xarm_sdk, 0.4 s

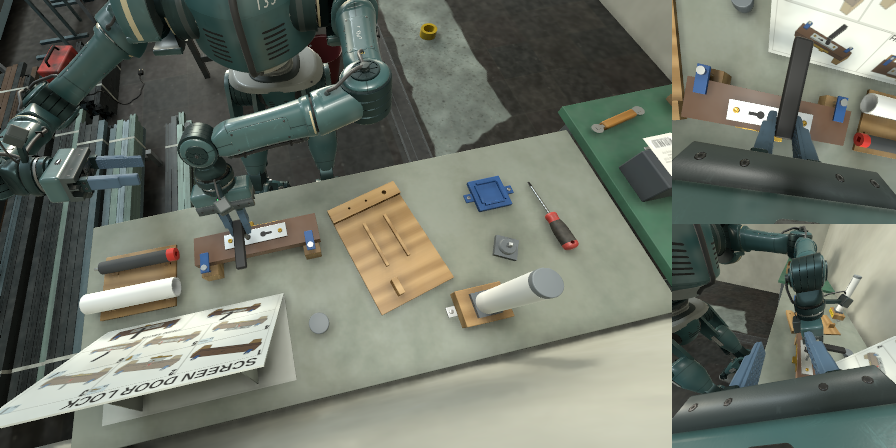R 432 -202 267, -20 94 -29, 87 31 38, 56. L 507 -40 129, 37 5 -93, 16 -99 1, 21. Base. Camera 765 180 740, -39 -1 -92, 5 100 -3
right.set_servo_cartesian([432.5, -202.1, 267.1, 127.4, -61.2, 158.3])
right.set_gripper_position(432)
left.set_servo_cartesian([507.0, -40.4, 128.6, 179.7, -22.2, 9.2])
left.set_gripper_position(164)
base.move(0.0, 0.0, 0.0)

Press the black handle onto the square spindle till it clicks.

left.set_servo_cartesian([508.1, -40.5, 118.3, 180.0, -22.0, 9.5])
left.set_gripper_position(0)
